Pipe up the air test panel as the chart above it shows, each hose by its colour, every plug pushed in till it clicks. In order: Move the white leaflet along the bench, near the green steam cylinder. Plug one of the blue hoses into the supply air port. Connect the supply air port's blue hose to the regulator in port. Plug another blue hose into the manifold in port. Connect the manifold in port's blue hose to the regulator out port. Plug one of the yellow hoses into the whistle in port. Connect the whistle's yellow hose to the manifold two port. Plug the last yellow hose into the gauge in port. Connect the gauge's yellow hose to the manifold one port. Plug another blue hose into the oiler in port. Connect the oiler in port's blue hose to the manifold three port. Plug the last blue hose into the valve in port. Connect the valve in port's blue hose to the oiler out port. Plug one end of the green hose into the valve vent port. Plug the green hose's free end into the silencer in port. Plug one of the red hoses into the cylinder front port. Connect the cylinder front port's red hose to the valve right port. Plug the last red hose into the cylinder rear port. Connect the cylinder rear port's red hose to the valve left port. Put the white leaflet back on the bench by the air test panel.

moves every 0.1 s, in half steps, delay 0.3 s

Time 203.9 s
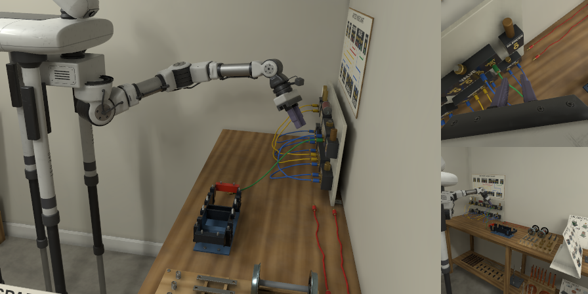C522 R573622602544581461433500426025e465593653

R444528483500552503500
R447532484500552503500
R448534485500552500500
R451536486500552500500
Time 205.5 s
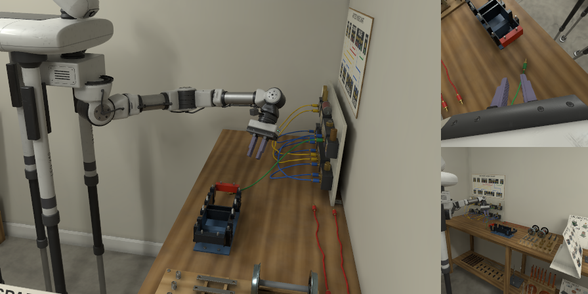C522 R534653593464581455422500563025e471616648

R488548501500518500500e501502494
R496538501
R500526500
R500512500
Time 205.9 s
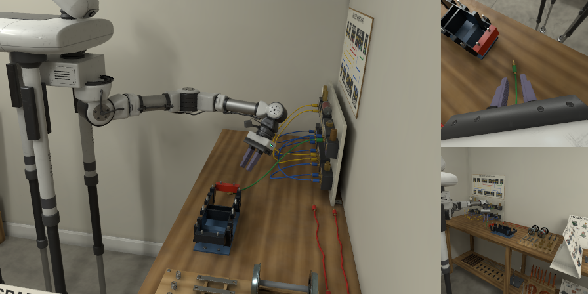C522 R529664592453582467443500582025e473615645

R501502502
hold
R500500500
hold
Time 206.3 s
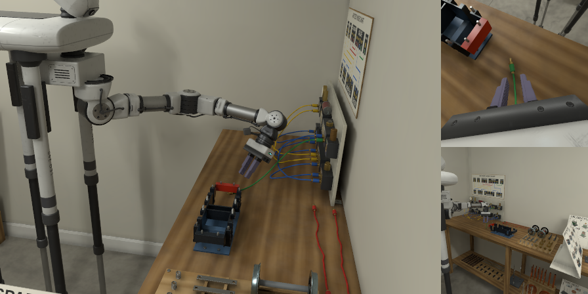C522 R528668592452582468445500583025e473617644

R500498500
R493506493
R479522481
R468538471
R461546466
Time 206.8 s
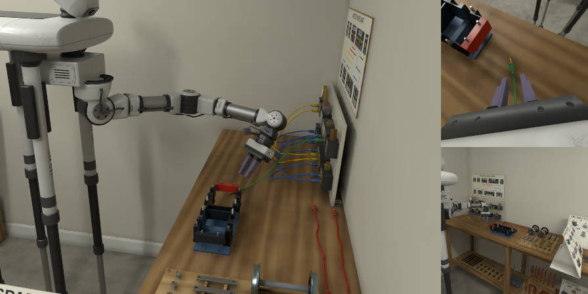C522 R527669591452582468445500583025e473617645

R469544473
R481536484
R493528493
R498520497
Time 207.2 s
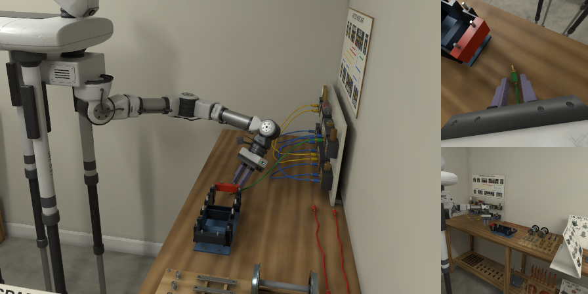C522 R520678585452582468445500583025e471622647

R500510500
R498504501
hold
R500502500500500500474
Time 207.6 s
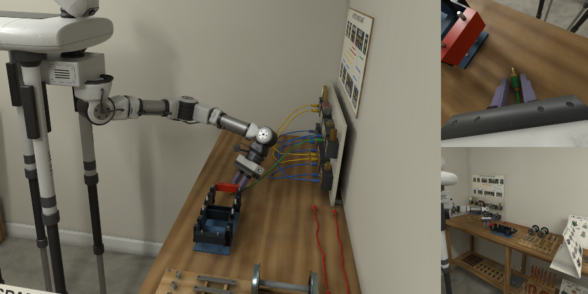C522 R520682584452582468445500583025e471624647

hold
hold
R498502501
hold
hold
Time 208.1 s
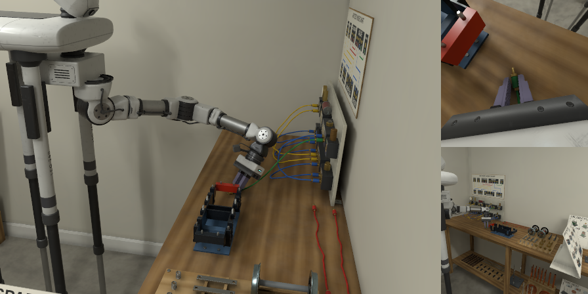C522 R520682584452582468444500583013e471624647

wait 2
R498486501
R500470500
R504454499500494500500
R510446498500486500500
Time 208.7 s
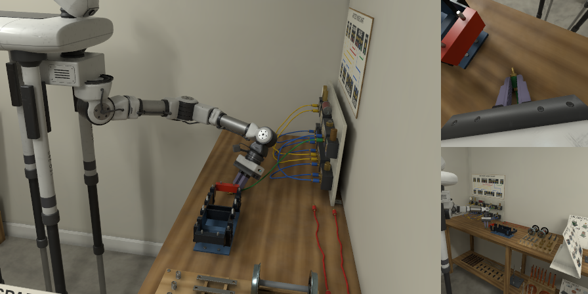C522 R520680585452582468444500583012e470624648

R522450497500472500500
R531458495500458500500
R537462496499450498500
R539464497499448498500
